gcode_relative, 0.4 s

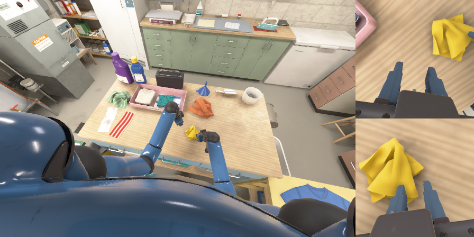R 484 -71 32, 42 23 -88, 47 -88 0, 30. L 517 93 121, 22 -16 -96, -79 -61 -8, 39. Base. Camera 98 15 850, 52 11 -85, 21 -98 0

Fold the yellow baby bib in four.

T1 G91 G1 X-0.8 Y-0.1 Z-12.9
